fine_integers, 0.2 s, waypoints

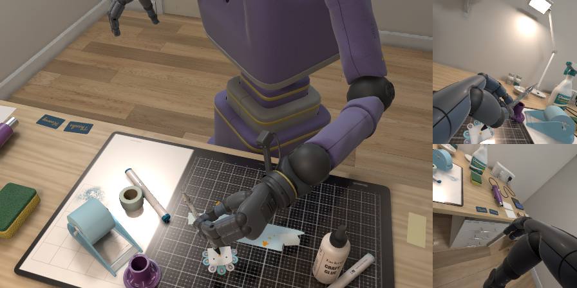R 458 13 900, 0 0 -100, 100 0 0, 83, tips 17 -11 104, 26 92 107, 7 92 107. L 549 567 828, 81 -41 -41, -53 -82 -23, 3, tips 17 -31 105, 26 -49 106, 7 -49 106. Camera 697 884 1338, -34 -64 -69, -88 47 0
45821,1309,89996,-22219,-22204,47,8260,1666,-1082,10422,2632,9175,10657,718,9175,10657,54929,56676,82777,23800,-8954,16368,308,1702,-3069,10499,2632,-4936,10609,718,-4939,10611

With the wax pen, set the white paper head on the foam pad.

45821,1300,89998,-22220,-22204,23,8260,1666,-1081,10422,2632,9174,10657,718,9174,10657,54931,56588,83885,23795,-8965,16376,0,2187,-6192,8886,2632,-2776,9266,718,-3650,9919
